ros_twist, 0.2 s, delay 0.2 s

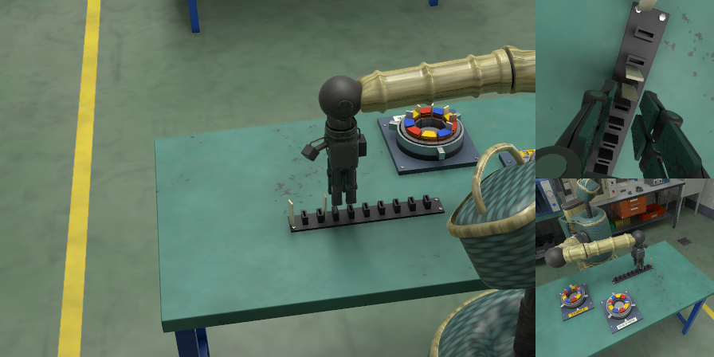R 665 -120 77, -1 0 -100, 90 -44 -1, 29. Base. Camera -492 737 1234, 68 -40 -61, -54 -84 -6

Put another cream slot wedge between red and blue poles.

twist: {linear: {x: 0.000, y: 0.000, z: 0.000}, angular: {x: 0.00, y: 0.00, z: 0.00}}
gripper: {position: 0.000}
cmd_vel: {linear: {x: 0.000, y: 0.000}, angular: {z: 0.00}}
